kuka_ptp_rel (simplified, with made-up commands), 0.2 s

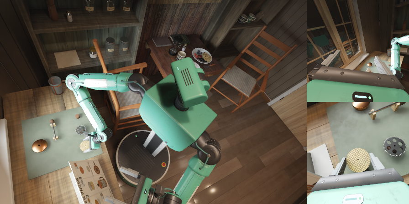R joints 52 54 -109 122 7 -86 -53, 425 -305 61, 52 -34 -78, -55 -83 -1, 73. L joints 42 14 -10 134 -111 77 -22, 490 47 615, 40 -91 -7, -85 -34 -40, 110. Torso joints 754. Base. Camera 565 76 1311, -52 -22 -83, -67 70 24

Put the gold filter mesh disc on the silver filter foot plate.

R: PTP_REL {A1 -0.35, A2 -0.26, A3 -0.06, A4 -0.58, A5 -0.29, A6 0.29, A7 0.21}
R: GRIP(69.0)
